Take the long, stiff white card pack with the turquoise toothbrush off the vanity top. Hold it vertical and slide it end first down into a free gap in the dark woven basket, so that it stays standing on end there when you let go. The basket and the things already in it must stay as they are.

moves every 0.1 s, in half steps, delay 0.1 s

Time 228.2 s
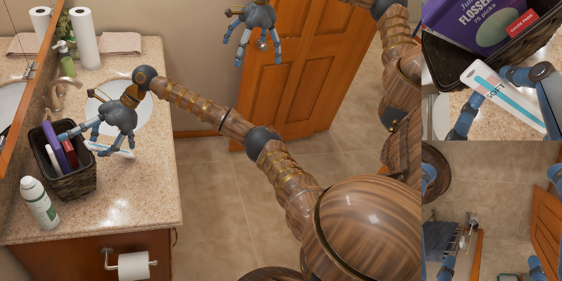C546 R550653522500600500551500586195t500390679i609500679m500609679r391500679e653597510 L424700430446575463436492577039t500530680i642500661m500471680r356500659e553661405

Lr505500504
Li501500499r504500503
hold
hold
Li498500501m500503499r502500501
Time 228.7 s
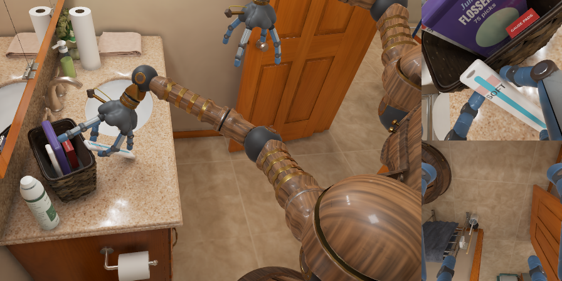C546 R550653522500600500550500586195t500390679i609500679m500609679r391500679e653597510 L424700429446575463436492577039t500530679i640500662m500472679r362500664e553661405

L505494501
L513484511497500499500i497500502
L520478518494502501500e500484507
L524476520494502501500
L525478522494502501500
L524480520493500500500
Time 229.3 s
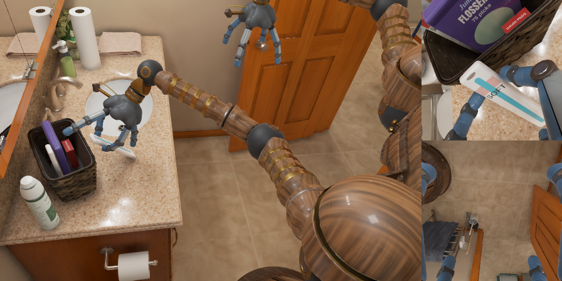C546 R550653522500600500550500586195t500390679i609500679m500609679r391500679e653597510 L428696434445574461437494578039t500530679i637500664m500471679r364500665e555658407

L527484521495500499500
L527484521496502500500
L526486524496502500500
L529488525496500500500
L529488525496500500500e497480507
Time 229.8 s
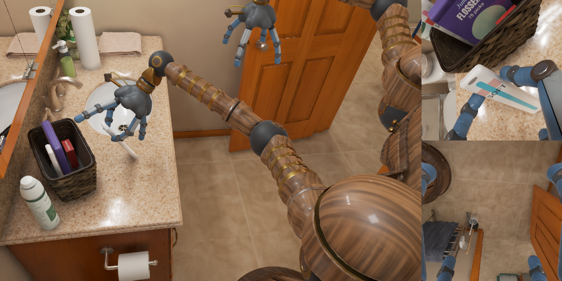C546 R550653522500600500550500586195t500390679i609500679m500609679r391500679e653597510 L435692441444571457438499578039t500530679i637500665m500471679r364500665e556656407

L529490525
L529492525
L528494523
L525496522
L523498519
